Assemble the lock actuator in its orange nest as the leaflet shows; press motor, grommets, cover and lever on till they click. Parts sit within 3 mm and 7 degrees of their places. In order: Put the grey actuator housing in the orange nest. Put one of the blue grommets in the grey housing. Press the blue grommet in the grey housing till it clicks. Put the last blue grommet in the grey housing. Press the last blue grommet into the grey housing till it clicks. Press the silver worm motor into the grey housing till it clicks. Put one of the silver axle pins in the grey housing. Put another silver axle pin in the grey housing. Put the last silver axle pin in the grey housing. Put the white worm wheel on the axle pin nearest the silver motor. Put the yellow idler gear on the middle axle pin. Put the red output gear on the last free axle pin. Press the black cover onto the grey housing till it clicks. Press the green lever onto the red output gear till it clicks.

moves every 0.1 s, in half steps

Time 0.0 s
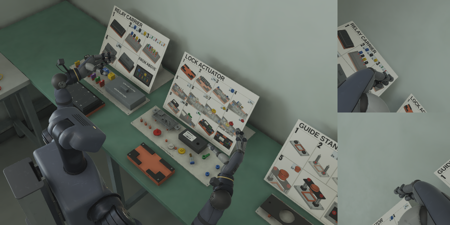C547 R555777471470489595587457523096t515488623i521606624m504606625r487607622l472604602e508856392 L439774576599496486486509401096t515512623i521394624m504394625r487393622l472396602e390855533

hold
R500498500 L500498500
R500490500e500490500 L500490500e500490500
R500480500e500480500 L500480500e500480500
R499472499e499472499 L499472499e501472499
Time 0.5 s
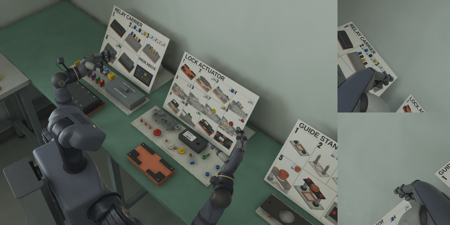C547 R555774471470489595587457523096t515488623i521606624m504606625r487607622l472604602e508854392 L439772576599496486486508401096t515512623i521394624m504394625r487393622l472396602e390853533

R499466499e499464499 L499466499e501466499
R500456500e501458501 L500456500e499458501
R500450500e506454503 L500450500e496452507
R500448500e507454501 L500448500e497452509
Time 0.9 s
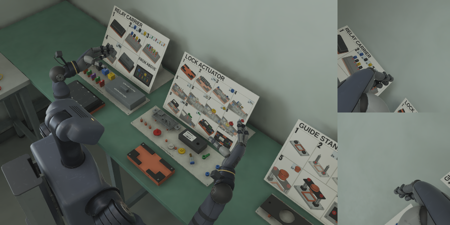C547 R555765471470489595588457523096t515488623i521606624m504606625r487607622l472604602e508845393 L439762576599496486486509401096t515512623i521394624m504394625r487393622l472396602e390844534

R500454500e503456500 L500454500e500456503
R500456500e500458500 L500456500e500458500
R500458500e500458500 L500458500e500458500
R499460499e497460500 L500462500e500460497
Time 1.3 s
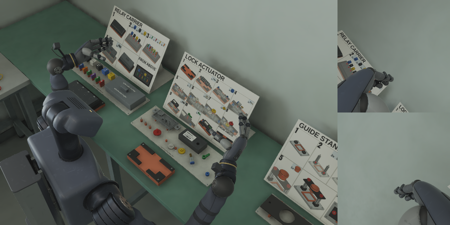C547 R555755471470489595587457523096t515488623i521606624m504606625r487607622l472604602e509836393 L439752576599496486486509401096t515512623i521394624m504394625r487393622l472396602e390834534

R500460500e497460500 L500462500e500460497
R500458500e500458500 L500456500e500458500
R500456500e501458499 L499454499e500456503
R500458500e500460500 L500458500e500460500
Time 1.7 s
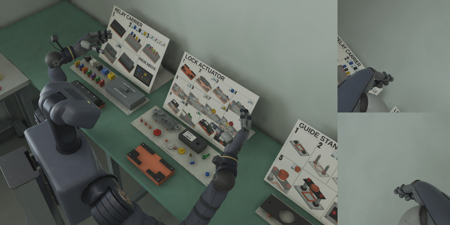C547 R555746471470489595587457523096t515488623i521606624m504606625r487607622l472604602e509827393 L439743576599496486486509401096t515512623i521394624m504394625r487393622l472396602e390825534

R500462500e497460500 L500462500e500462497
R501460499e499460499 L500460500e501460499
R500458497e500458500 L499458499e501458501
R499458499e500460500 L500460500e500460500
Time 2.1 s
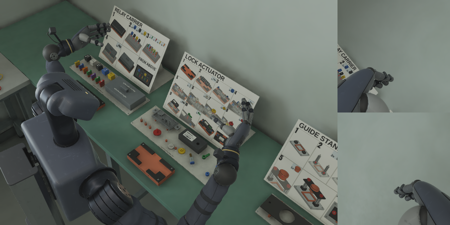C547 R555737471470489595587457523096t515488623i521606624m504606625r487607622l472604602e509818393 L439734576599496486486508401096t515512623i521394624m504394625r487393622l472396602e390816534

R500460500e500460500 L500460500e500460500
R500460500e500460500 L500458500e500460500
R500460500e500460500 L500458500e500460500
R500460500e500460500 L500462500e500462497
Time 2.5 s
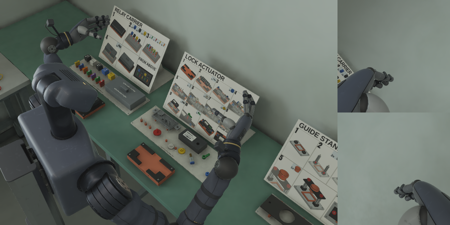C547 R555728471470489595587457523096t515488623i521606624m504606625r487607622l472604602e509809393 L439725576599496486486509401096t515512623i521394624m504394625r487393622l472396602e390807534

R500460500e500460500 L500462500e500462497
R500460500e499460501 L500460500e501460499
R500458500e500460500 L500458500e500458500
R500460500e499460499 L499458499e500460500
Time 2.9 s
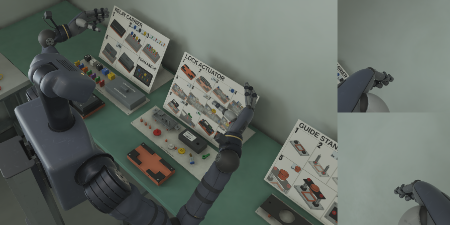C547 R555719471470489595588457523096t515488623i521606624m504606625r487607622l472604602e509800393 L439716576599496486486509401096t515512623i521394624m504394625r487393622l472396602e390798534

R500462500e497462500 L499462499e500462497
R499468499e493464499 L500468500e503466491
R499478499e491472497 L500478500e502474489
R500486500e496484499 L501486499e503486494
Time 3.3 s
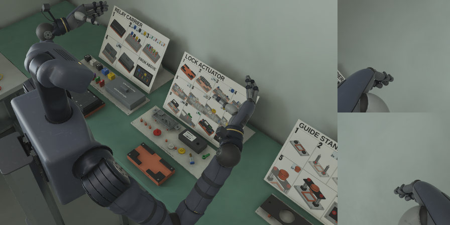C547 R555712471470489595587457523096t515488623i521606624m504606625r487607622l472604602e508792392 L439710576599496486486508401096t515512623i521394624m504394625r487393622l472396602e390791533

L501494499
hold
hold
hold
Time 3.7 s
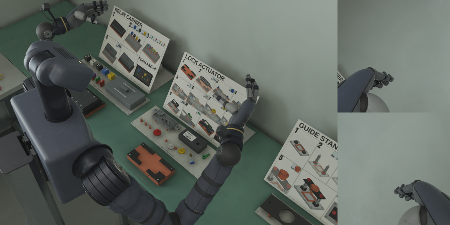C547 R555712471470489595588458523096t515488623i521606624m504606625r487607622l472604602e508792392 L439709576599496486486508401096t515512623i521394624m504394625r487393622l472396602e390791533

hold
hold
Li499500500m500510500r500504501
Li497500500m500534493r500524499l501512505
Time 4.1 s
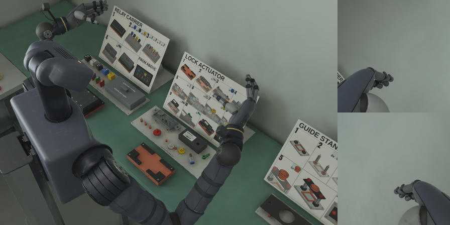C547 R555712471470489595587457523096t515488623i521606624m504606625r487607622l472604602e508791392 L439709576599496486486509401096t515512623i520394624m504401625r487396622l472396603e390791533

Li495500500m501554471r501557481l505543504
Li495500500m502547457r502558455l507562480
Lm502525463r503535451l505548456
Lm501507481r501510470l502519460
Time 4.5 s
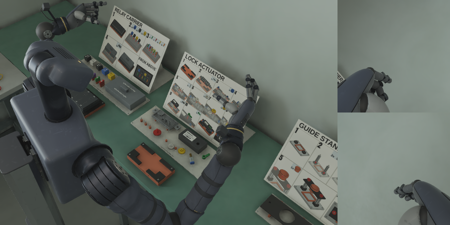C547 R555712471470489595587457523096t515488623i521606624m504606625r487607622l472604602e508791392 L439709576599496486486508401072t515512623i515395624m506456581r490460575l479462574e390791533

Lm500502493l500501477
Lm500500495r500500498l501500495
Lr500500498l501500498
Lt500498500i500504501r500499496l500499498
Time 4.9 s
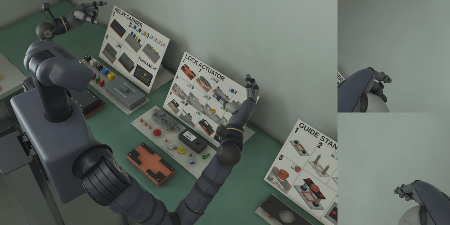C547 R555712471470489595587457523096t515488623i521606624m504606625r487607622l472604602e508791392 L439709576599496486486509401071t515512623i515395624m506456575r490460570l479462562e390791533

R494512497496500502500 L506512497500502503500t500490502i500516502
R487532496490498502500 L514530494502504510500t500487501
R477556495483496501500 L527554489502508516500t500487500i500506500
R470574494476494502500 L538574486504512523500t500496500i500502500
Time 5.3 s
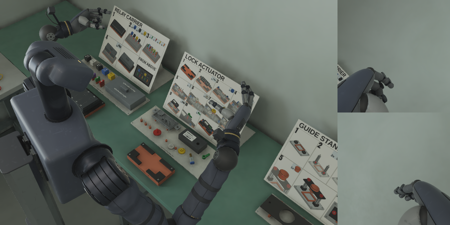C547 R552721470468498595587461529096t515488623i521606624m504606625r487607622l472604602e505793388 L444718574598504481481508402050t515497624i515409625m506456574r490460567l478461560e389793529

R466586493472494504500e469512449 L542586485504514525500t500499500
R464590494470492502500e467510450 L542588485505514527500t500491500i500511500m500500498r500500498l501500498
R463590496470492500500e470506450 L543588486505514527500t500497500i500501500m500501500r500500499l501500500
R463588496470492497500e474502451 L545588484507514528500
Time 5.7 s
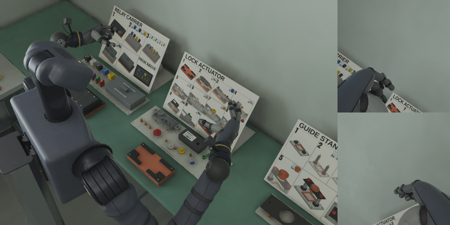C547 R544741469463518591586470541096t515488623i521606624m504606625r487607622l472604602e498795376 L453738570593524472469507405043t515493624i515414626m506457574r490460566l479461559e386797521

R463588496470490497500e477500454 L545590484508514527500m500500501
R464590494469490498500e480496457 L545590484508514527500
R464590494469488495500e482494461 L545590484508512527500
R465590497470488494500 L545588484509512525500
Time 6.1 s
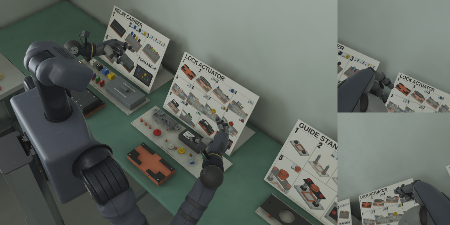C547 R535762468457539581581478554096t515488623i521606624m504606625r487607622l472604602e493795367 L463759566583544465458505409046t515495624i515411626m506457574r490460566l479461560e384799515

R465590497470488494500 L546588483512514525500
R465588497469488493500 L546588483512514525500
R465588497470488491500 L545590484512514525500
R465590497470486491500e491498483 L545590484512514525500
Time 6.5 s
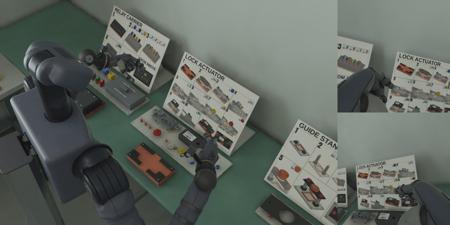C547 R527783466453558566575487565096t515488623i521606624m504606625r487607622l472604602e490793360 L472779563568561461447505415046t515495624i515411626m506456574r490460566l479461560e382799513

R463590498471486490500e491498489 L545590482513514524500
R463590498470486488500e494498489 L546588483515514522500
R465588497471486487500e496498493 L546588483515514522500
R467582497476486488500e497500497 L548588482515514522500
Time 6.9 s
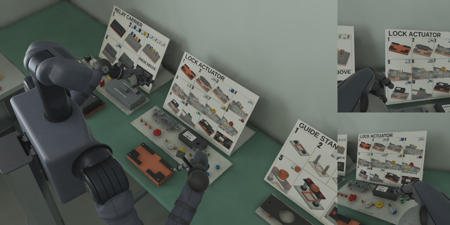C547 R519803465453575547567496574096t515488623i521606624m504606625r487607622l472604602e489793358 L482800559552576461437503422046t515495624i515411626m506456574r490460566l479461560e384800513

R472564498480488489500e499502501 L548590482515514522500
R480546498486490492500e500502503 L548590482518514522500
R489526500493494496500 L542586482516512518500
R497510500496498499500 L538582483515510514500
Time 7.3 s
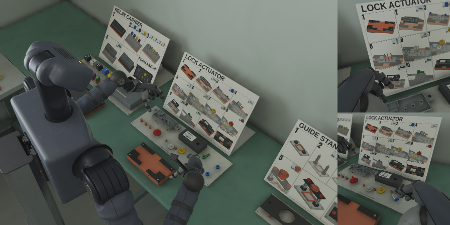C547 R516812464454581537562500579096t515488623i521606624m504606625r487607622l472604602e488794358 L491820555536587466429502429046t515495624i515411626m506456574r490460566l479461560e390800514

R500500500 L528568488510508510500
L515548492
L506528497
hold
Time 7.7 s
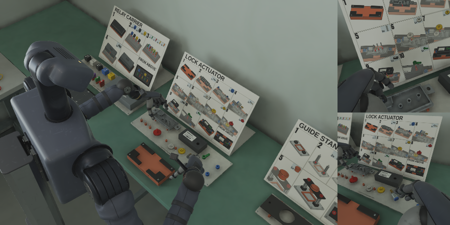C547 R516812464454581536562500578096t515488623i521606624m504606625r487607622l472604602e489794358 L494829554532589468427502431046t515495624i515411626m506456574r490460566l479461560e393801512

hold
hold
L510510498
L521522498
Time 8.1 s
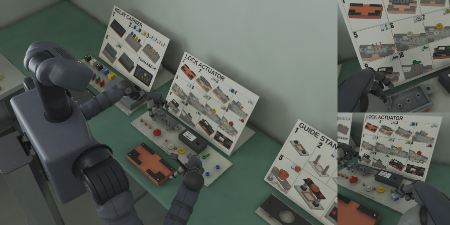C547 R516812464454581536562500578096t515488623i521606624m504606625r487607622l472604602e489794358 L495831553533589468427502431046t515495624i515411626m506456574r490460566l479461560e393801512

L525530496
L523532496
L513530498
L503524500
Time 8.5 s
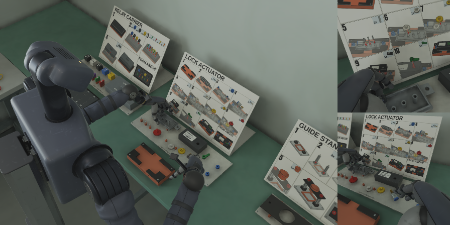C547 R516812464454581536562500578096t515488623i521606624m504606625r487607622l472604602e489794358 L499837553533589468427502431046t515495624i515411626m506456574r490460566l479461560e397802511

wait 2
L500500500
hold
Lt500496500i500503500
L500500500t500495500i500504500
